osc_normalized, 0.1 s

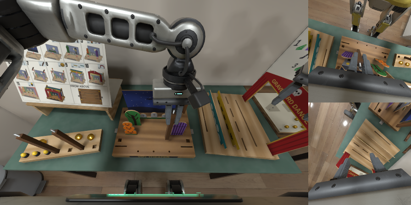R 289 -366 282, -1 0 -100, 71 71 0, 60. L 280 -53 234, -24 0 -97, -3 100 1, 13. Base. Head 0 52. Camera 115 0 527, 61 0 -79, 0 -100 0

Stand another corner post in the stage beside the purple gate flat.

[0.000, 0.000, 0.000, 0.000, 0.000, 0.000, -0.10, 0.008, -0.134, -0.034, 0.000, -0.004, -0.012, 1.00, 0.000, 0.000, 0.000, 0.000, 0.000]
